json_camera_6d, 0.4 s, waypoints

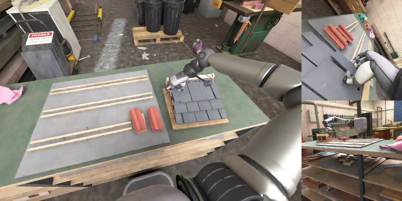R 116 -43 575, -1 57 82, -99 11 -9, 14, tips 13 21 91, 14 56 92, 6 37 53, -8 36 47. Base. Head -14 53. Camera 1345, 0 -61 -80
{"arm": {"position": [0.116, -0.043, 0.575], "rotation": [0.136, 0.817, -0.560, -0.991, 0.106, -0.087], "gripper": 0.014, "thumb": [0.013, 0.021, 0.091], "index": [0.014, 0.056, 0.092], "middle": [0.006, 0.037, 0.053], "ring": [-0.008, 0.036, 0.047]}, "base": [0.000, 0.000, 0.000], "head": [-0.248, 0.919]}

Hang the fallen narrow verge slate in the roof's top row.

{"arm": {"position": [0.117, -0.040, 0.574], "rotation": [0.137, 0.817, -0.560, -0.991, 0.106, -0.087], "gripper": 0.000, "thumb": [0.015, 0.032, 0.086], "index": [0.016, 0.044, 0.086], "middle": [0.006, 0.037, 0.053], "ring": [-0.008, 0.036, 0.047]}, "base": [0.000, 0.000, 0.000], "head": [-0.247, 0.919]}
